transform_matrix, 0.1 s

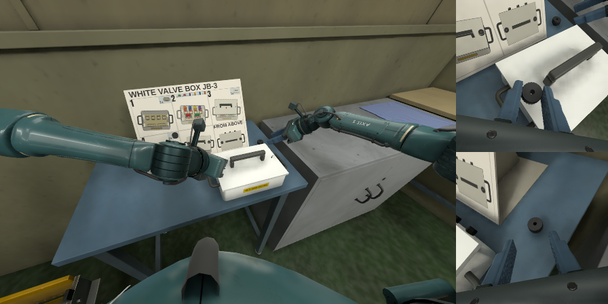R 618 -264 58, 43 60 -67, 82 -58 1, 46. L 447 -21 114, 61 -42 -67, -57 -82 0, 27. Base. Head -7 41. Camera 113 -10 446, 75 -9 -66, -12 -99 0
right matrix: 0.385 0.816 0.431 0.618 0.552 -0.578 0.601 -0.264 0.740 0.007 -0.673 0.058; gripper: 0.046
left matrix: 0.552 -0.567 0.612 0.447 -0.383 -0.824 -0.418 -0.021 0.741 -0.004 -0.671 0.114; gripper: 0.027
base: 0.000 0.000 0.000
head: -0.121 0.720

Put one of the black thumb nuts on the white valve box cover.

left matrix: 0.550 -0.567 0.613 0.451 -0.381 -0.824 -0.420 -0.023 0.743 -0.003 -0.670 0.106; gripper: 0.017
head: -0.123 0.720
